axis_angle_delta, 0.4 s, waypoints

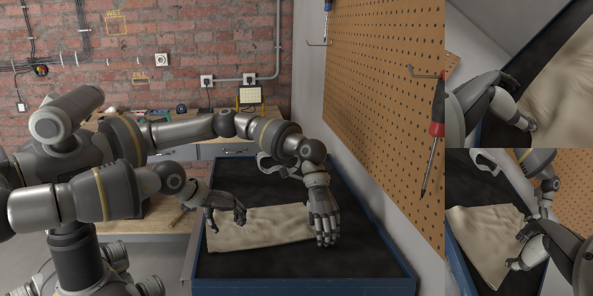R 645 208 61, 9 15 -98, 30 94 18, 43, tips 13 12 105, 18 67 105, 3 67 106, -11 68 102, -23 69 92. L 783 386 12, 3 2 -100, -75 66 -1, 73, tips 13 7 104, 17 -79 105, 3 -79 106, -11 -80 102, -23 -80 90. Camera 1143 -222 508, -71 61 -36, 67 74 -5

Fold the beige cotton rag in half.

right position: 0.0 0.0 0.0; gripper: 4.3; thumb: 0.1 0.0 0.0; index: 0.0 0.0 0.0; middle: 0.0 0.0 0.0; ring: 0.0 0.0 0.0; little: 0.0 0.1 0.0
left position: -0.2 0.2 -0.3; rotation: 0.01 -0.01 -1.00 0.5; gripper: 8.1; thumb: 0.1 0.9 -0.3; index: 0.0 -0.9 0.0; middle: 0.0 -1.3 -0.1; ring: 0.0 -0.9 0.0; little: 0.0 -0.6 -0.3
